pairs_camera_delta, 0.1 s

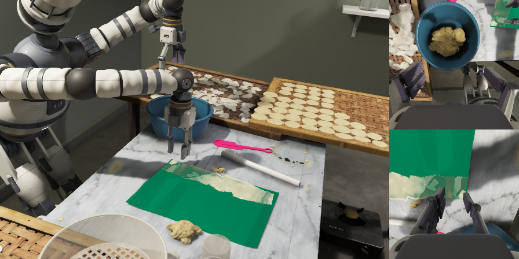R -52 63 1131, -7 89 46, -90 -25 35, 40. L -85 -218 1267, -7 89 46, -37 40 -83, 120. Camera 1369, 7 -89 -46

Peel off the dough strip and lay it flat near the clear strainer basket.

R: position x=-2 y=+17 z=+9 | L: position x=+0 y=+0 z=+0
